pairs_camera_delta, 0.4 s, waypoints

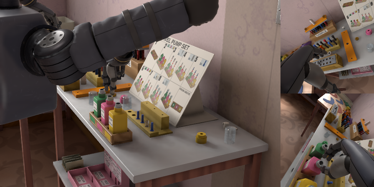R -97 -16 1347, -4 92 39, -37 -38 85, 19, tips 16 30 125, 24 63 126, 7 64 126, -10 40 65, -22 39 59. L -365 -230 1609, -1 94 34, -73 22 -65, 96, tips 15 12 123, 21 -106 124, 4 -106 125, -13 -107 122, -28 -104 102. Base. Camera 1413, 1 -94 -34

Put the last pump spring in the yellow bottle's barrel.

R: position x=+25 y=+2 z=+1 rotation rx=-1.7 ry=+24.7 rz=+9.2 thumb thumb_x=+0 thumb_y=+0 thumb_z=+0 index index_x=+0 index_y=+0 index_z=+0 middle middle_x=+0 middle_y=+0 middle_z=+0 ring ring_x=+0 ring_y=+1 ring_z=+1 little little_x=+0 little_y=+0 little_z=+0 | L: position x=+0 y=+0 z=+0 | base forward=+0 left=+0 turn_left=+0.0
